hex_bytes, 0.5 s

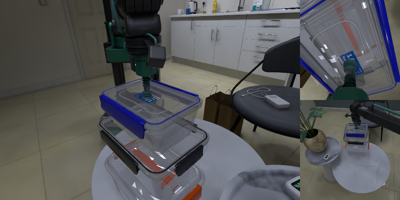R -15 161 338, 0 100 0, -89 0 -46, 0. Camera 491, -3 44 90, 100 6 0

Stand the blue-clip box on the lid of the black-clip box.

7FF7FE84E800800800FFF
